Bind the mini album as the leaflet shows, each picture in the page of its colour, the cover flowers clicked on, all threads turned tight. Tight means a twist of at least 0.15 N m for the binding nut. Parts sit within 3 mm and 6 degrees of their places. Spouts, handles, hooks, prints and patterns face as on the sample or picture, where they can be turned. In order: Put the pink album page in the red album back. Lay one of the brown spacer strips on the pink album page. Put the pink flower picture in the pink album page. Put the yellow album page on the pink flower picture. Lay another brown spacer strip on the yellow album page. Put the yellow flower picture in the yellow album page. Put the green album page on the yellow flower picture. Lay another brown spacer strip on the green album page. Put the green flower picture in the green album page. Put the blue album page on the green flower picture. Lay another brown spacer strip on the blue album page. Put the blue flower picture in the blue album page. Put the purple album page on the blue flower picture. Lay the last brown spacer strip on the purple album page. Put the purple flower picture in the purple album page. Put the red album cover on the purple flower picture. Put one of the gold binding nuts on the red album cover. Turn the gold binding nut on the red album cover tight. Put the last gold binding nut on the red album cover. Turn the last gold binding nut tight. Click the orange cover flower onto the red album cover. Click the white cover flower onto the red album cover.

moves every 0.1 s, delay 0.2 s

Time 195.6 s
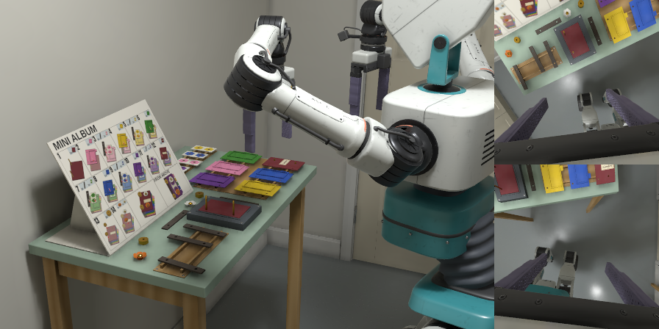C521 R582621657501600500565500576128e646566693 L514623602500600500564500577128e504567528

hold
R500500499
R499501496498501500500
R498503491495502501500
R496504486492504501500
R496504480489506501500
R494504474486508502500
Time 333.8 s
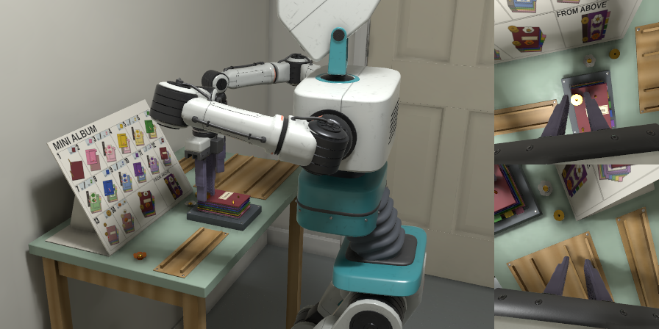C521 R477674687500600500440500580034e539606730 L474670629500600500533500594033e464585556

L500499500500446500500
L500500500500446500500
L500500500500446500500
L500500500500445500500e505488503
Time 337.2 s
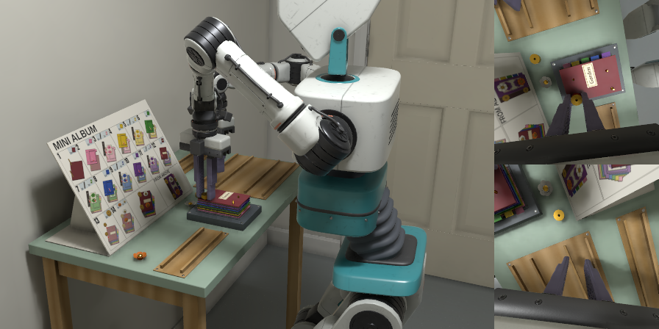C521 R477674687500600500440500580034e539607730 L474670629500600500581500442023e482557569

L500500500500552500500
L500500500500552500500
L500500500500552500500e491512494
L500500500500553500500
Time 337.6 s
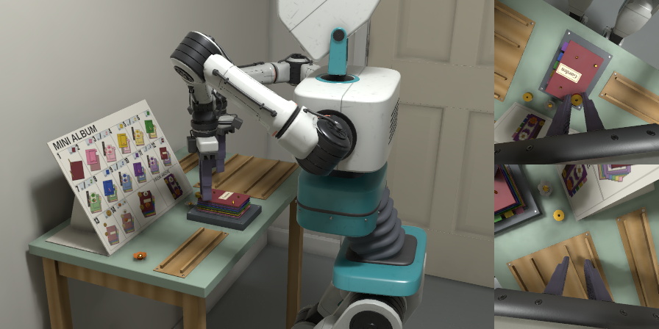C521 R477674687500600500440500580034e540607730 L474670629500600500515500401023e476563564

L500500500500553500500
L500500500500552500500
L500500500500552500500
L500500500500552500500
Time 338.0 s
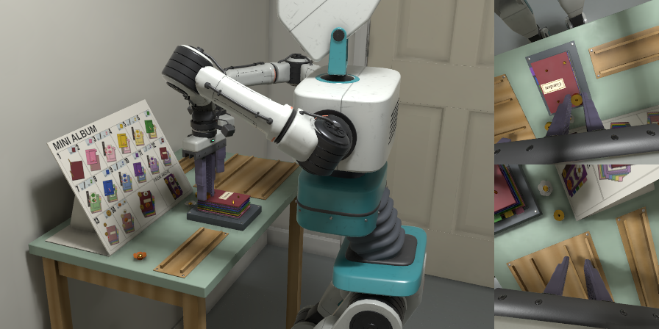C521 R477674687500600500440500580034e540607730 L474670629500600500439500421023e471569561

L500500500500552500500e495509497
L500500500500553501500
L500500500500553501500
L500501500500553500500
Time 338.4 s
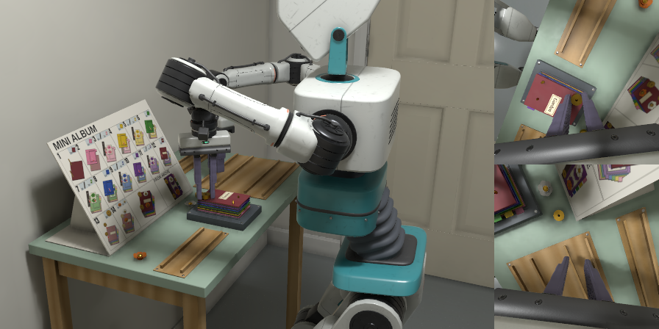C521 R477673687500600500440500580034e540606730 L474670629500600500401500489023e468575559

L500501500500552500500
L500500500500552500500e497508498
L500500500500553500500
L500500500500553500500
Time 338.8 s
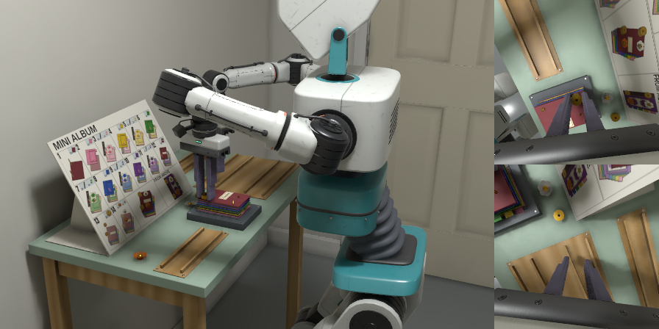C521 R477674687500600500440500580034e540606730 L474670629500600500423500564023e466580558

L500500500500552500500
L500500500500552500500e498506498
L500500500500553500500
L500500500500553500500
